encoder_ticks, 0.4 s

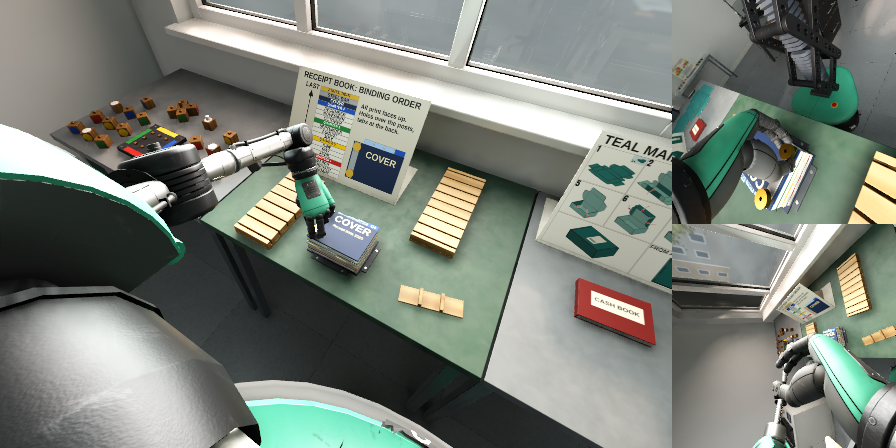R joints 59 74 -50 111 -27 49 -117, 424 -124 1337, -29 92 26, 70 39 -60, 19, tips 15 30 124, 24 64 125, 6 64 125, -10 40 66, -22 39 59. L joints 48 38 -54 41 92 -93 -130, 440 347 839, 1 1 -100, 54 84 1, 20, tips 14 -29 124, 23 -64 126, 6 -65 125, -10 -43 56, -22 -42 51. Torso joints 389. Base. Head 32 50. Camera 72 39 1442, 53 34 -78, 53 -85 -1
2724,2891,1474,3311,1742,2607,719,19,15,30,124,24,64,125,6,64,125,-10,40,66,-22,39,59,2594,2481,1438,2514,3092,991,566,20,14,-29,124,23,-64,126,6,-65,125,-10,-43,56,-22,-42,51,389,0,0,2048,2412,2620

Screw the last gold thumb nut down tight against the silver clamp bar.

2724,2891,1474,3311,1742,2607,718,19,15,30,124,24,64,125,6,64,125,-10,40,66,-21,39,59,2598,2478,1435,2508,3088,987,561,29,14,-24,124,24,-70,126,6,-70,125,-10,-41,58,-22,-41,53,389,0,0,2048,2412,2620
